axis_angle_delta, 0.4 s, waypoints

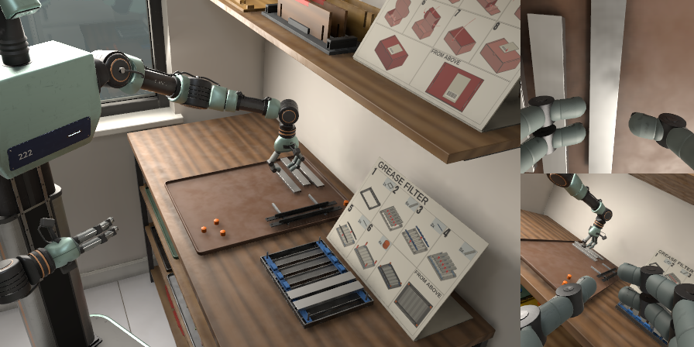R 356 -42 254, 6 100 -1, 84 -4 53, 18, tips 0 -18 146, 12 17 147, -12 17 147. L 366 716 41, 0 0 -100, -50 -86 1, 33, tips 0 25 129, 12 -24 131, -12 -24 130. Base. Camera 1156 -563 974, -49 69 -53, 81 59 2

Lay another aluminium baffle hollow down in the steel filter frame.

right position: 0.0 0.0 0.0; rotation: 0.44 -0.89 0.15 0.1; thumb: 0.0 0.1 0.0; index: 0.0 0.0 0.0; middle: 0.0 0.0 0.0
left position: -0.1 -0.3 -3.2; rotation: 0.76 -0.65 0.02 0.5; gripper: 3.2; thumb: 0.0 0.0 0.0; index: 0.0 0.1 0.0; middle: 0.0 0.0 0.0
base: 0.0 0.0 0.0
